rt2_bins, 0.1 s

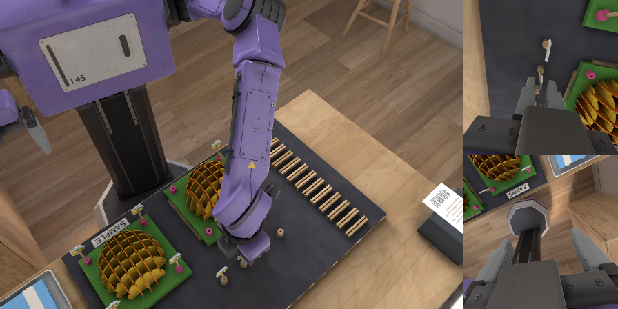R 340 -199 302, 0 0 -100, 0 -100 0, 94. L 608 112 105, -1 3 -100, -97 -23 0, 20. Base. Camera 847 -24 847, -51 24 -82, 44 90 -1

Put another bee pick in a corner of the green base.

0 128 128 128 128 128 128 0 128 128 128 128 128 128 201 128 128 128
